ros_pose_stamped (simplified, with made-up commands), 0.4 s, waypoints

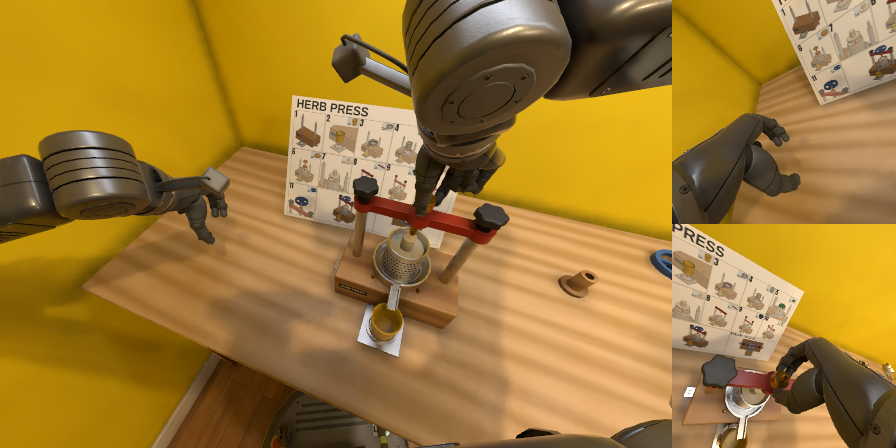R 336 -158 258, -1 2 -100, 69 -73 -2, 20, tips 13 29 124, 23 65 125, 6 63 125, -10 42 56, -22 42 51. L 418 201 143, 0 1 -100, -100 0 0, 52, tips 15 -13 125, 24 -80 126, 7 -80 125, -10 -40 66, -22 -40 60. Base. Head -5 45. Camera 103 -7 489, 65 -6 -76, -8 -100 0
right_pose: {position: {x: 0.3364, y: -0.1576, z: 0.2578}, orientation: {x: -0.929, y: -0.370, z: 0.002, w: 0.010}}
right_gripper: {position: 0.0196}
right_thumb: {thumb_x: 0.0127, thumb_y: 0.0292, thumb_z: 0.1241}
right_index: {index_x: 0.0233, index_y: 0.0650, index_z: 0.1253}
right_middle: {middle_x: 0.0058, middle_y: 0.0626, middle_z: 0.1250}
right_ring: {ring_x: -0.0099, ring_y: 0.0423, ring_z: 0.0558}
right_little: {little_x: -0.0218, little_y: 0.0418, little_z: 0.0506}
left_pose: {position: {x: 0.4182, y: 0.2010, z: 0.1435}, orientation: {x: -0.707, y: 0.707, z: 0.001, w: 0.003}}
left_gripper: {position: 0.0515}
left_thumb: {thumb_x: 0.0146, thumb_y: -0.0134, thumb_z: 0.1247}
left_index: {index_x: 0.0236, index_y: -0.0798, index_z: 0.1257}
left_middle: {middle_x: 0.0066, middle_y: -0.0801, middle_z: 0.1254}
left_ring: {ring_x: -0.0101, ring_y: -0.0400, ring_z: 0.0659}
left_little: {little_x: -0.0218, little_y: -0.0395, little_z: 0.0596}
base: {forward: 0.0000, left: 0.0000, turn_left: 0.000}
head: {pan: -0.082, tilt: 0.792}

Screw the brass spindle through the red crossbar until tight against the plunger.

right_pose: {position: {x: 0.3380, y: -0.1547, z: 0.2583}, orientation: {x: -0.997, y: -0.080, z: -0.005, w: 0.005}}
right_gripper: {position: 0.0050}
right_thumb: {thumb_x: 0.0187, thumb_y: 0.0495, thumb_z: 0.1179}
right_index: {index_x: 0.0220, index_y: 0.0549, index_z: 0.1224}
right_middle: {middle_x: 0.0058, middle_y: 0.0555, middle_z: 0.1224}
right_ring: {ring_x: -0.0101, ring_y: 0.0426, ring_z: 0.0558}
right_little: {little_x: -0.0210, little_y: 0.0409, little_z: 0.0510}
left_pose: {position: {x: 0.4185, y: 0.2027, z: 0.1434}, orientation: {x: -0.707, y: 0.707, z: 0.001, w: 0.004}}
left_gripper: {position: 0.0525}
left_thumb: {thumb_x: 0.0147, thumb_y: -0.0135, thumb_z: 0.1247}
left_index: {index_x: 0.0236, index_y: -0.0799, index_z: 0.1257}
left_ring: {ring_x: -0.0102, ring_y: -0.0399, ring_z: 0.0659}
left_little: {little_x: -0.0219, little_y: -0.0397, little_z: 0.0591}
base: {forward: 0.0002, left: 0.0001, turn_left: 0.000}
head: {pan: -0.084, tilt: 0.792}
